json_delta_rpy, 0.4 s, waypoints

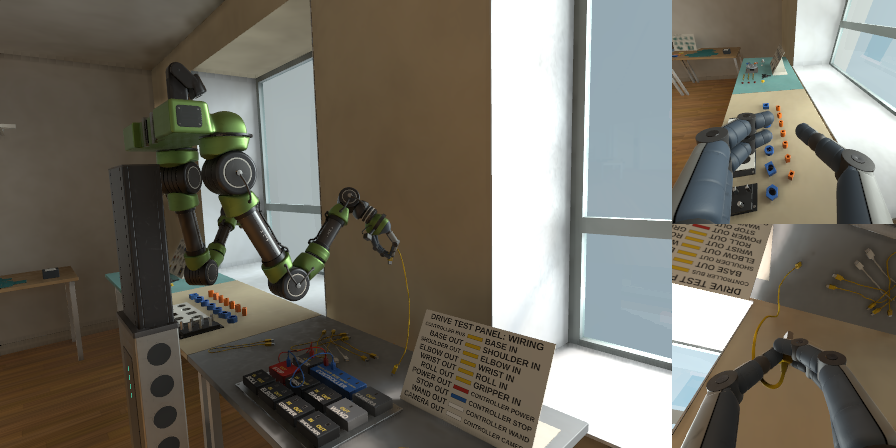R 616 -291 449, 42 -2 -91, -29 94 -16, 0, tips 0 -9 144, 12 -2 144, -12 13 147. L 467 638 502, 15 92 -35, 98 -19 -8, 24, tips 0 21 145, 12 -19 146, -12 -20 147. Base. Camera -365 -1282 719, 60 79 -11, 79 -61 -5

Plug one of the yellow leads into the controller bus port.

{"right": {"position": {"x": -84.0, "y": 44.6, "z": -151.7}, "rotation": {"roll": -0.8, "pitch": -4.0, "yaw": 0.9}, "thumb": {"thumb_x": 0.0, "thumb_y": 9.9, "thumb_z": -4.2}, "index": {"index_x": 0.0, "index_y": -3.2, "index_z": -1.9}, "middle": {"middle_x": 0.0, "middle_y": -13.3, "middle_z": -5.7}}, "left": {"position": {"x": -1.0, "y": 0.1, "z": 0.2}}}
